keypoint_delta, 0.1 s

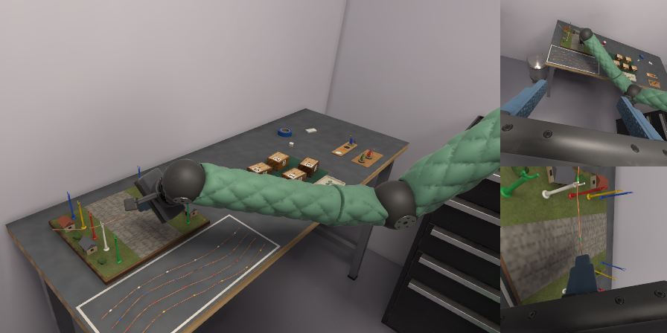R -221 505 671, -57 67 47, -60 -74 32, 0. L 246 88 145, -47 60 65, 72 -16 67, 110. Camera 599, 4 49 87, 100 -8 0

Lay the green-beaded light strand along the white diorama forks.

R500500500 L500500500500500500500500500
